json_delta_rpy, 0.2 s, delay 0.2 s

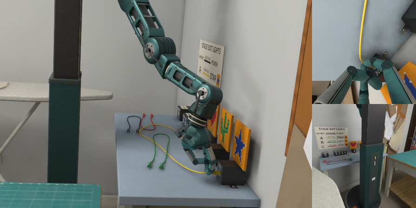R 334 -408 34, 36 -2 -93, 93 -6 36, 13, tips 0 29 105, 7 4 148, -7 4 149. Base. Camera -53 -1554 491, 18 96 -21, 98 -16 7

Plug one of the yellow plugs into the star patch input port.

{"arm": {"position": {"x": 1.0, "y": 0.2, "z": 0.1}}}
